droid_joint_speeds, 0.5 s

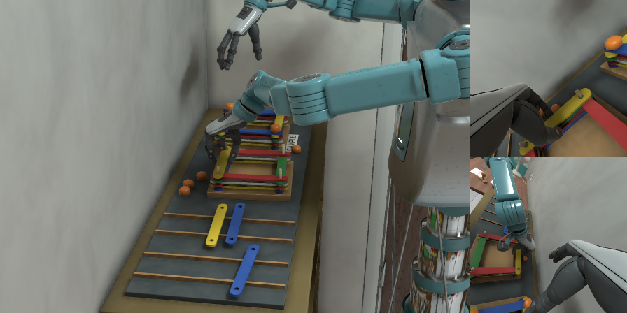R joints 81 50 -59 96 88 -74 -7, 524 -211 282, 1 0 -100, 64 77 0, 96, tips 15 -12 123, 21 106 124, 4 106 125. L joints 79 0 -98 68 41 -69 82, 558 -50 72, 0 0 -100, -100 -1 0, 16, tips 15 -25 124, 15 -67 125, 7 -44 64. Torso joints 389. Base. Camera 317 1619 834, 11 -91 -41, -99 -12 -1

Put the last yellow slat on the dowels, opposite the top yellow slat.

[0.00, 0.00, 0.00, 0.00, 0.00, 0.00, 0.00, 0.00, 0.000, 0.000, 0.000, 0.000, 0.000, 0.000, 0.000, 0.000, 0.000, 0.09, 0.26, 0.04, 0.35, 0.04, -0.10, 0.01, 0.83, 0.000, 0.000, 0.000, 0.000, -0.002, 0.000, -0.002, 0.001, 0.010, 0.001, 0.000, 0.000, 0.000]
